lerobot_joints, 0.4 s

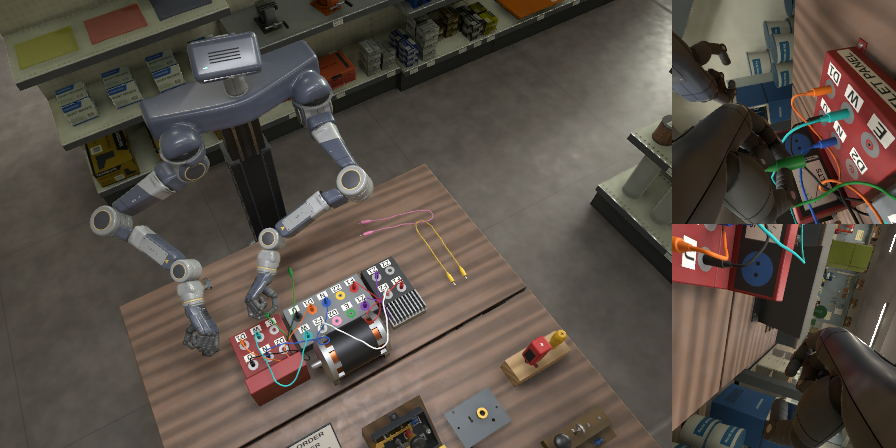R joints 83 69 -100 106 10 -43 -3, 549 -418 200, 49 -69 -53, 82 57 0, 15, tips 17 26 107, 17 68 108, 6 43 74, -10 40 66, -22 39 60. L joints -7 80 -111 80 8 -45 30, 528 -195 154, 83 2 -56, -4 100 -2, 1, tips 16 -34 106, 19 -56 108, 6 -45 63, -10 -43 56, -22 -42 51. Torso joints 671. Base. Camera 1184 -221 1587, -50 21 -84, 46 88 -5
{"right_j1.pos": 83.0, "right_j2.pos": 68.6, "right_j3.pos": -100.3, "right_j4.pos": 106.0, "right_j5.pos": 10.1, "right_j6.pos": -43.3, "right_j7.pos": -2.7, "right_grip.pos": 15, "right_thumb_x.pos": 17.3, "right_thumb_y.pos": 26.0, "right_thumb_z.pos": 106.5, "right_index_x.pos": 17.1, "right_index_y.pos": 68.0, "right_index_z.pos": 107.8, "right_middle_x.pos": 5.8, "right_middle_y.pos": 43.4, "right_middle_z.pos": 74.4, "right_ring_x.pos": -10.3, "right_ring_y.pos": 39.9, "right_ring_z.pos": 66.2, "right_little_x.pos": -21.7, "right_little_y.pos": 39.1, "right_little_z.pos": 59.8, "left_j1.pos": -6.6, "left_j2.pos": 79.9, "left_j3.pos": -111.4, "left_j4.pos": 79.8, "left_j5.pos": 7.8, "left_j6.pos": -44.8, "left_j7.pos": 29.9, "left_grip.pos": 1, "left_thumb_x.pos": 15.9, "left_thumb_y.pos": -34.0, "left_thumb_z.pos": 106.4, "left_index_x.pos": 18.6, "left_index_y.pos": -55.8, "left_index_z.pos": 107.9, "left_middle_x.pos": 6.4, "left_middle_y.pos": -44.6, "left_middle_z.pos": 62.6, "left_ring_x.pos": -10.5, "left_ring_y.pos": -42.6, "left_ring_z.pos": 56.0, "left_little_x.pos": -21.9, "left_little_y.pos": -41.8, "left_little_z.pos": 50.7, "t1.pos": 670.7, "forward.pos": 0.0, "left.pos": 0.0, "turn_left.pos": 0.0}

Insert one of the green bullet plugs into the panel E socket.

{"right_j1.pos": 83.0, "right_j2.pos": 68.6, "right_j3.pos": -100.4, "right_j4.pos": 106.0, "right_j5.pos": 10.0, "right_j6.pos": -43.2, "right_j7.pos": -2.7, "right_grip.pos": 15, "right_thumb_x.pos": 17.3, "right_thumb_y.pos": 26.0, "right_thumb_z.pos": 106.5, "right_index_x.pos": 17.7, "right_index_y.pos": 67.6, "right_index_z.pos": 107.7, "right_middle_x.pos": 5.7, "right_middle_y.pos": 43.6, "right_middle_z.pos": 74.6, "right_ring_x.pos": -10.3, "right_ring_y.pos": 39.9, "right_ring_z.pos": 66.2, "right_little_x.pos": -21.5, "right_little_y.pos": 39.1, "right_little_z.pos": 59.9, "left_j1.pos": -7.6, "left_j2.pos": 69.8, "left_j3.pos": -112.0, "left_j4.pos": 70.9, "left_j5.pos": -9.0, "left_j6.pos": -40.8, "left_j7.pos": 35.0, "left_grip.pos": 0, "left_thumb_x.pos": 18.1, "left_thumb_y.pos": -46.5, "left_thumb_z.pos": 100.0, "left_index_x.pos": 21.4, "left_index_y.pos": -43.6, "left_index_z.pos": 100.6, "left_middle_x.pos": 6.3, "left_middle_y.pos": -43.9, "left_middle_z.pos": 63.2, "left_ring_x.pos": -10.6, "left_ring_y.pos": -42.2, "left_ring_z.pos": 56.1, "left_little_x.pos": -21.4, "left_little_y.pos": -41.6, "left_little_z.pos": 50.9, "t1.pos": 670.9, "forward.pos": 0.0, "left.pos": -0.1, "turn_left.pos": 0.0}
